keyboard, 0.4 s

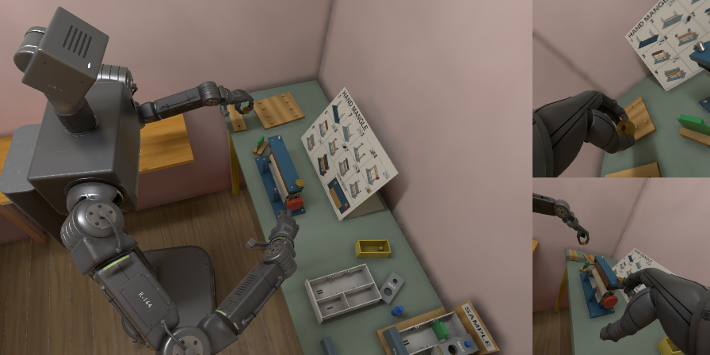R 64 956 459, -16 90 40, 44 -29 85, 67, tips 13 0 105, 20 79 106, 5 79 106, -8 34 55, -18 33 50. L -45 1032 1004, 24 96 15, -81 28 -52, 22, tips 13 -20 105, 20 -55 105, 5 -55 105, -9 -36 47, -18 -35 42. Base. Camera 2050, 3 83 55, 100 -3 0

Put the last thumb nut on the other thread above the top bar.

L> d63 r20 s64 k2 e10 j6 x15
